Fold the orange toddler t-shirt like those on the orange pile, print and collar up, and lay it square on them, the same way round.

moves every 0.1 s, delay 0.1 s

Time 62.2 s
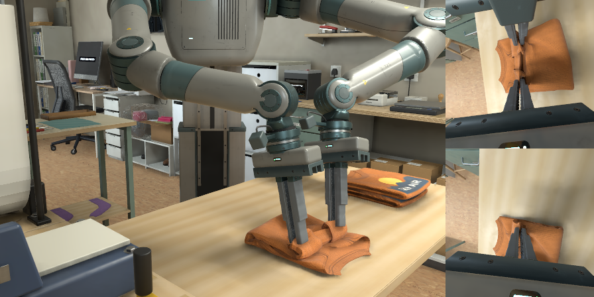C513 R536590439517597483431524568006e451509492 L558589457499594465430524568005e626491520

hold
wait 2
R501498499 L501499500
R503498496 L502499499
R506499494 L503499497
R507499494 L504499497
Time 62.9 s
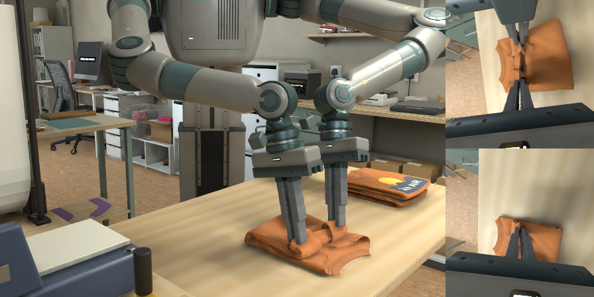C513 R536590438517597483431524568006e452509492 L559589457499594465431524568005e626491520

R507499494 L504499497
R506499493 L503499497
R506499493 L503499497
R507499494499500500514 L503499497500500500514
R506498494 L505499496
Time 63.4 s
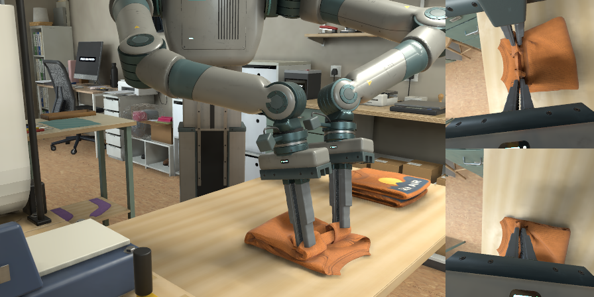C513 R539590435517597483431524568006e458507492 L561590455499594465430524568005e626491520

R507497494500500500525 L506498495500500500526
R507497494 L506496494
R507496494500500499500 L506496493
R508497494498500498500 L508497492499500498500
R508497492496500496500 L509498492498501497500
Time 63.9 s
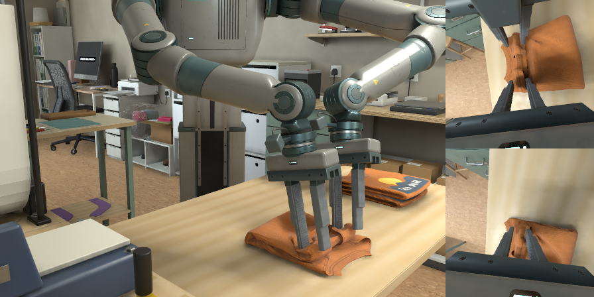C513 R542590432517597484431523568034e464505494 L563589453499594465430524568034e627490521

R508498491496500496500 L509498491497501496500
R509498491496500495500 L509498491496501496500
R509499492496500495500 L509498491495500495500
R509499492495500495500 L510499491495500495500
R509499492495500495500 L510499491495500495500
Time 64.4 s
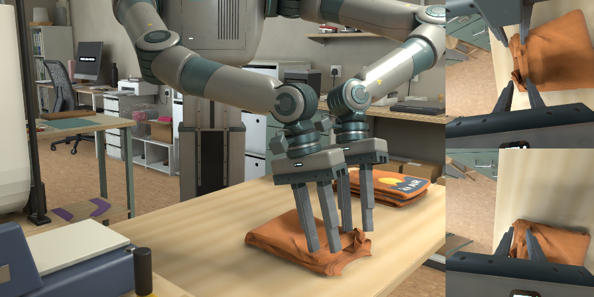C513 R546589428521595479432530567034e466506494 L567589449502592462432529567034e627490520

R509498492495500496500 L510499490496500496500
R509499491495500496500 L509499491496500496500
R509499491496500496500 L510498490496500496500
R508499491496500495500 L509499491495500495500
R509498492496500495500 L509498490495500495500
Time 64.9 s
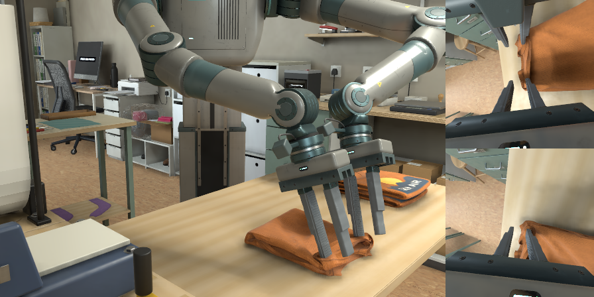C513 R551589424528592473434539564034e468506495 L572589444508589456434538565034e627491520

R509498492495501495500 L509499491496500495500
R508497493496500496500 L509497492496500496500
R504491497 L505492496498500498500e499495497
R498485501500500500503 L499485501500499500500
R493478507502500502500 L493479506502499502500
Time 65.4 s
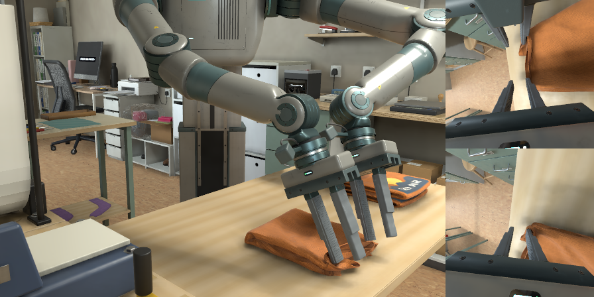C513 R555589420533589468437546562033e470507496 L576588440513586451437546563034e626491520

R490477510503500504500 L490477510503500503500
R491482509e495495496 L491483509503500503500
hold
hold
hold
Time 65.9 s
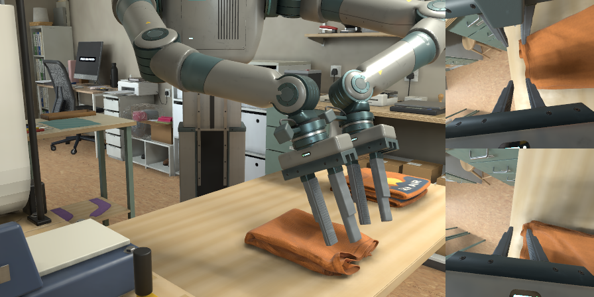C513 R552582422530591470435542563036e465504493 L573581443511588454435542564034e628486520

hold
L499498501
hold
hold
hold
hold
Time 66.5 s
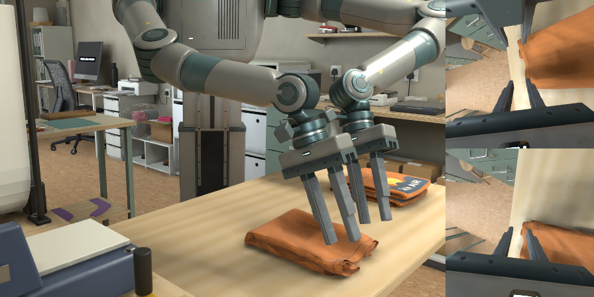C513 R552582422530591471435542564036e465505494 L573581443511588454435541564034e628486520

hold
R498498502
hold
hold
R498498502
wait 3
R493491508502500501500 L493492507501500502500
R487485515504500503503 L486485514502501503500
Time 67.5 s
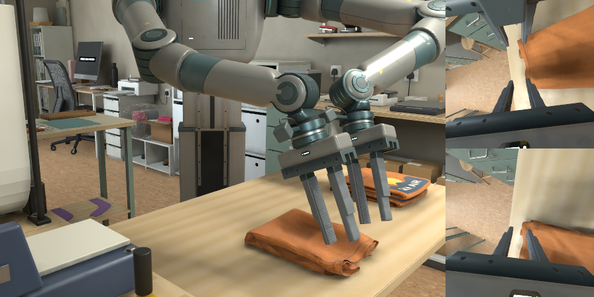C513 R552582422530591471435542564036e465505493 L573581443511588454435541564034e628486520

R479480521505501505500 L478480521504500505500
R475481525506500506500 L473481526505500505500
R471484529506500506500 L469485529506500506500
R468489532507500506500 L467490532506500506500e498495496
R466493533506500506500 L465494534506500506500e496499495
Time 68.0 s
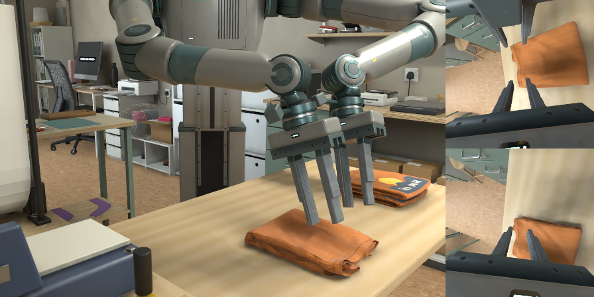C513 R544576430524594476433534566039e455502490 L565575451505591459433534566034e629484521

R465496534506500506503 L464497535506500506500
R465500534506500506500 L464501535506500506500
R466503534506500505500 L465504535505500506500
R468506532506500505500 L467507533505500505500
R471508529506500505500 L470508531505501504500
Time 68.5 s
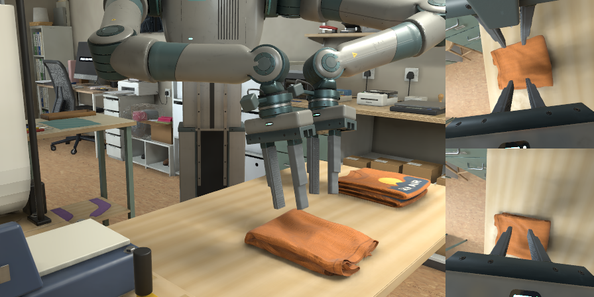C513 R531574444516597484431523568042e441503488 L551575464497594466430522568034e627485519

R474509525505500505500 L473508526504501504500
R478509522504500504500 L477508523504500504500
R485506515 L485505515
hold
hold
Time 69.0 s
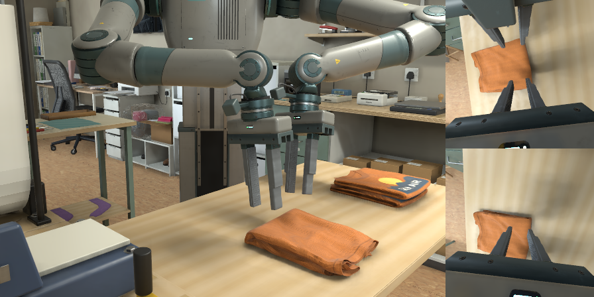C513 R522578453511599489430515570042e434506488 L541578474492595471430515569034e624490518

hold
hold
hold
R498501502 L497502502
R497504503 L495505504
R496508505 L493509505e493504495
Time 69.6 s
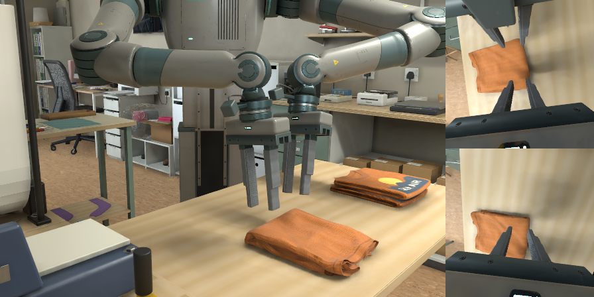C513 R520579454510599490430514570042e433506488 L540579475491596472429514569034e624491518

R495511505 L492511506500500500503e493506496
R495515505 L493514505
R496518505 L494517505
R497520504 L495519504
R498521503 L496519503
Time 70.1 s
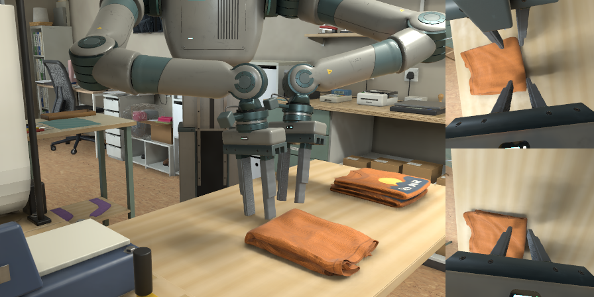C513 R519585456510599490430514570042e432509490 L537585477491596472429514569037e622494517

R498519502 L497518502
R498518502 L498516502500500499500
R498512502 L499511502
hold
hold
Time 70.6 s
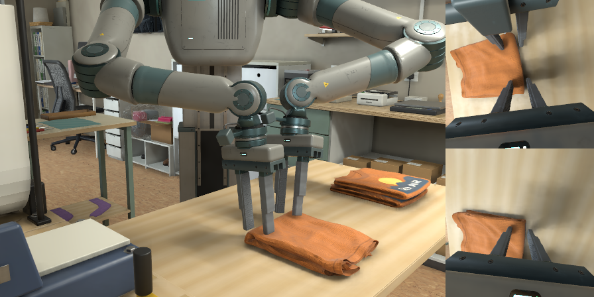C513 R519592456510599490430514570043e432512492 L537591478492596472429514569037e620498517

hold
L499499501
hold
R499499501 L499500501
R499501501 L498501501
R499503501 L498503500
R499505501 L498505499
R500506501 L498506499
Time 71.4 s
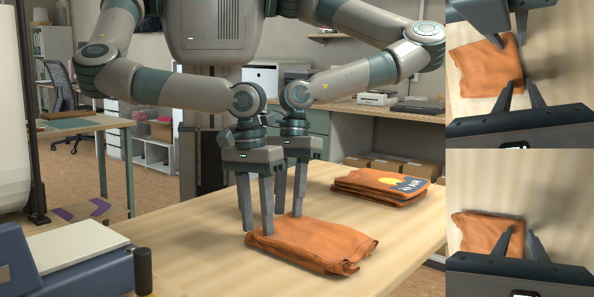C513 R518593456510599490430514570043e432513492 L537592478492596472429514569037e619499517

R500507500 L498507499
R500507500 L498506499
R500506500 L499505499
R499505501 L499504499
R499503501
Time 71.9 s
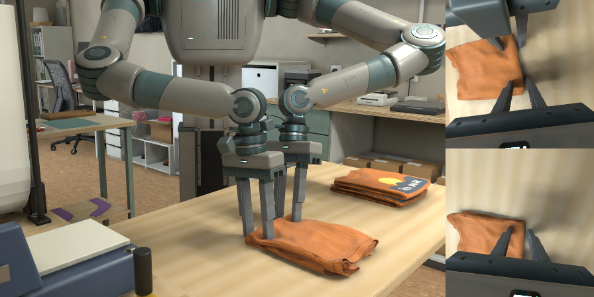C513 R519596456510599490430514570042e433514493 L536595477492596472429514569037e618501517

L499502500
hold
hold
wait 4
R499502500501500501494 L500502500500501501495
R500502499 L501502499
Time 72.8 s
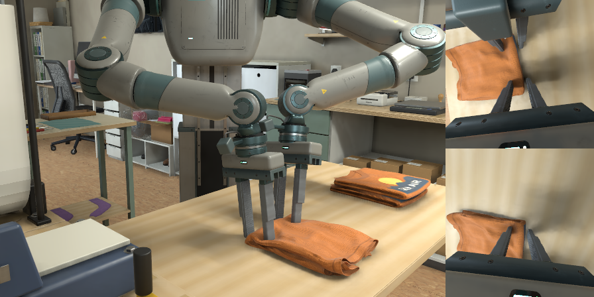C513 R519596456510599490430515569042e433514493 L536595477492596472429515569037e618501517

R502502498501500501492 L502502498500500500492
R502502498 L502502498
R502502498501500500492 L502502498501500500494
R503502497 L503502497
R503502497500500500494 L504502498500500500495
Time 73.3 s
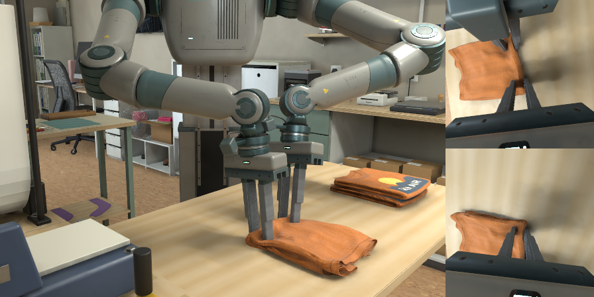C513 R520596455510599490430514570024e435514493 L537595476492596472430515570022e618501517

R504502496 L504502497500500500500
R503502497500500500491 L503503498500500500491
L503503498
R500503500501500500494 L502503500500500500495
hold
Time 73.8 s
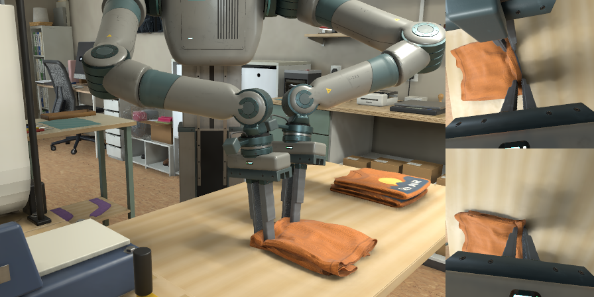C513 R522595453510599490429514569011e437513492 L538595475491595471430515570008e619500517

R499503501 L502503501501500500497
R499502501
R499502501500500501495 L502503501501500500497
hold
R499503501
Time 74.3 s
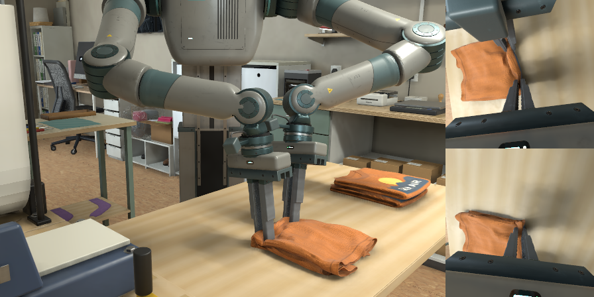C513 R522595453510599490429514569010e438513492 L538594475491595472430514570007e619500518

L502503501500499499500
hold
hold
hold
hold
R500496500500500499500 L502497500
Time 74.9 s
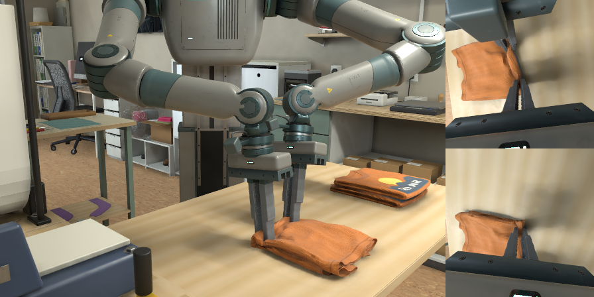C513 R522595453510599490429514569010e438513492 L538594475491595471430514569007e619500518

R501490499 L503490499501500498500
R501485498499500498500 L504484498500500498500
R502481498 L504480498499500498500
R502477498 L504477498499500498497
R503475498499500499500 L503475498499500498500
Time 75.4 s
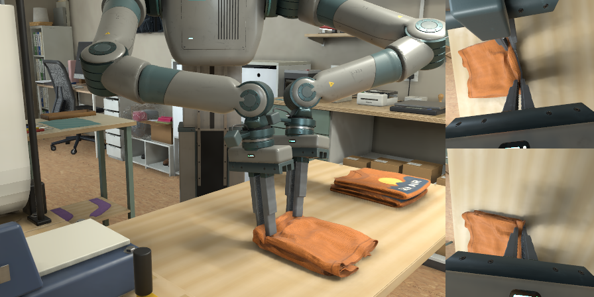C513 R523591452511599489429516569009e437512491 L540590474493596471430516569006e620498517

R503475497499500499500 L504473496
R504474496 L505473496
R505472495 L506471495
R506471495 L507470494e507479499
R506470495501500501500 L507468494501500501500e508477500
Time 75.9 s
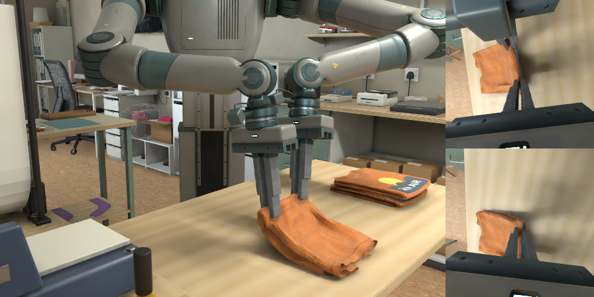C513 R525580451512599489430517569009e437506489 L542579472494595471430517569006e623491517

R505469495 L506467494e509478501
R505468496502500502500 L506466495502500502500e509478502
R504467497 L506466496e508479502
R504466499502500502500 L505464497502500502500e508479503
R502465500502500503500 L503463498503500503500e508477503
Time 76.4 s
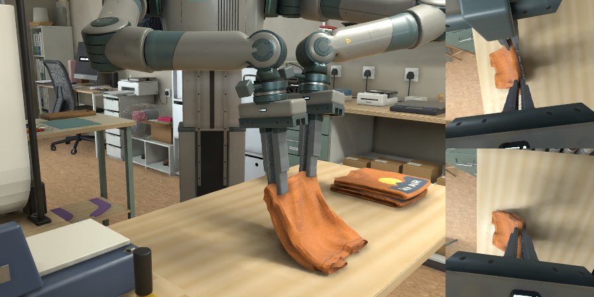C513 R527568448510599491429514569009e440499486 L545565469492596472430514570006e627482518

R502464502503500503500 L504462500504500503500
R502463503504500504500 L504462501504500504500
R502464504504500504500 L504463502504500504500
R502465505504501504500 L504465503503500504500
R501468509503502503500 L504468506503501503500
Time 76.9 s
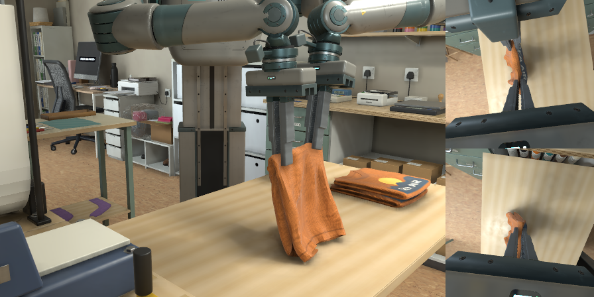C513 R528554449506600495429508570009e445490484 L547552468488596477429508570006e631473520

R499470512503503503500 L502470508503503503500
R496473516503505503500 L501473512504505503500
R494475520503507503500 L499474514503507502500
R493478522502508502500 L499477515502508502500
R492481522502508501492 L498481516502508501500
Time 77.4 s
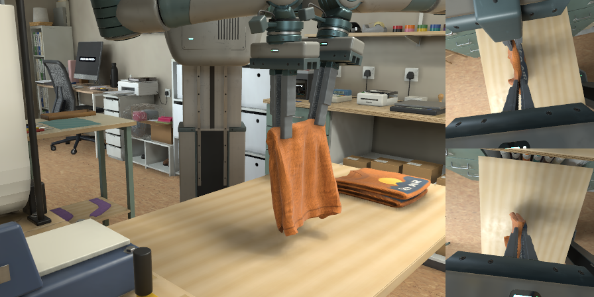C513 R528542454501600499433501574009e447483482 L548539472482597482433501574006e634467524

R492484522501507501500 L497484516501508501500
R492486521501507500500 L496486516501507500500
R492488521500507500500e491489497 L496488516500507500500
R491489521500507500500e489488497 L496489516500507500500
R491491521500507500500 L495490515500507500500
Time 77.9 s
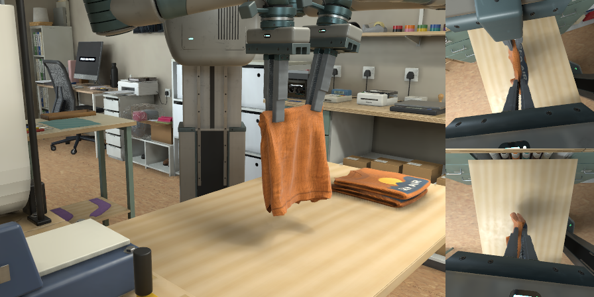C513 R526536462500600500440500580009e443481482 L548533478480597485440500580006e637464526

R491492520501507500500 L495492515500507500500
R491494518501506500500 L494494514500506500500
R492495516501505500500e493496499 L495495512500505500500
R494497512e495494499 L496497509
R497498507500502500500 L497498505501502500500
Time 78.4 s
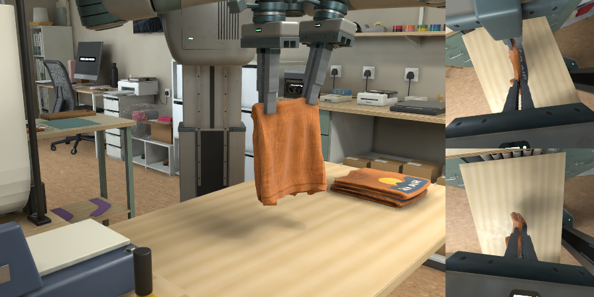C513 R522533470500600500448500586008e439478481 L546530484478597487448500586006e637463528

L498499503
hold
hold
hold
hold
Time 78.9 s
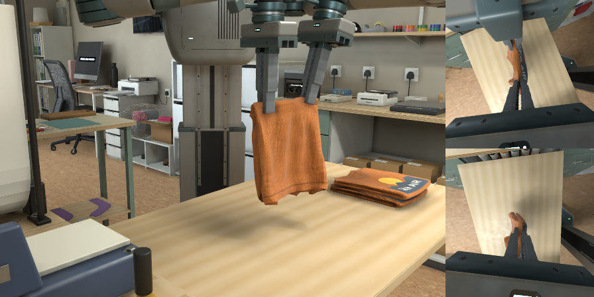C513 R522533471500600501449500586008e438476481 L546530484478597488449499586006e637463528

hold
L498498502
hold
hold
hold
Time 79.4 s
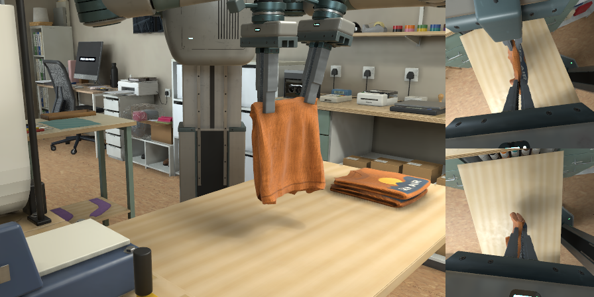C513 R522533471500600500449500586008e438476481 L545530485478597488449499586006e637463527

hold
hold
hold
hold
hold
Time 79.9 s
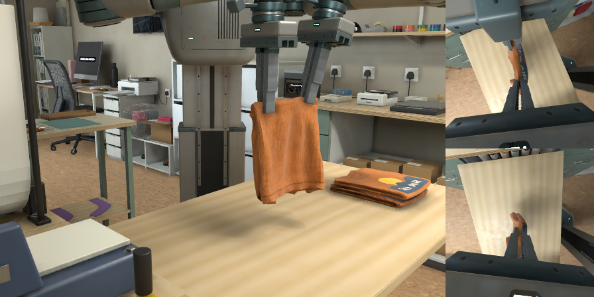C513 R522533471500600500449500586008e438476481 L545530485478597488449499586006e637463527

hold
hold
hold
B500500502
B500500508
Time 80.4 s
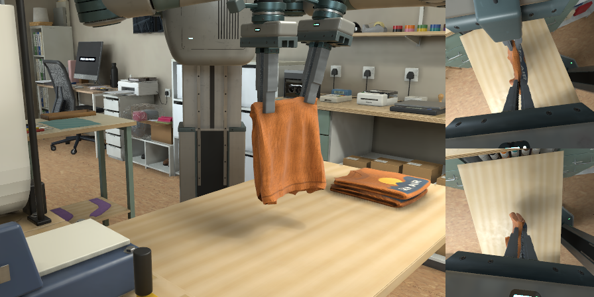C513 R522533471500600500449500586008e438476481 L545530485478597488449499586006e637463527

B501500519
L500499502499500500500 B501500531
B502500542
B502500552
B503500561
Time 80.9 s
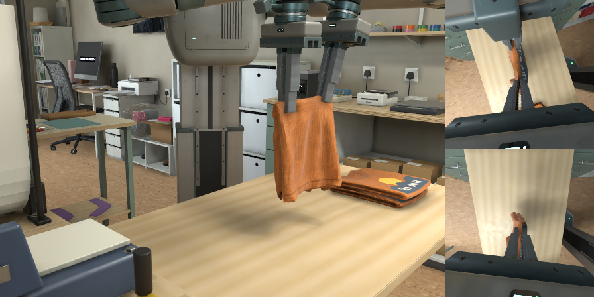C513 R536533474500600501441500580008e449477476 L558530490480597485441500580006e644463540

B503500568
L498499501 B503500574
B503500578
B503499580
B503499581
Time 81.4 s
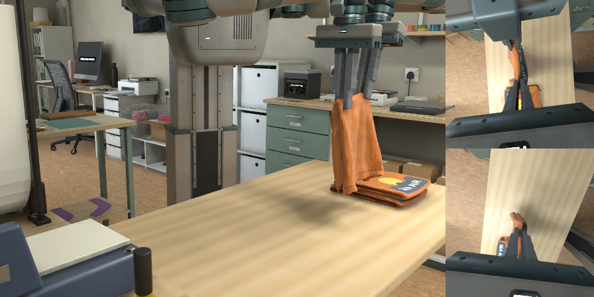C513 R570533489500600501422500562008e484476468 L586530510484597480422500562006e656463579

B503500581
B503500578
B503500573
B503500566
B503500559
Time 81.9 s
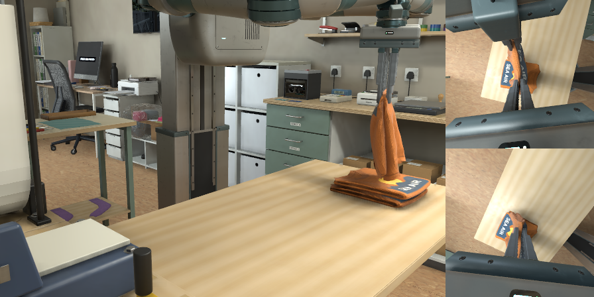C513 R600533514500600500408500538008e523476470 L610530539490597476408500538006e657463625

B502500550
B501500540
B501500529
B501500517
hold
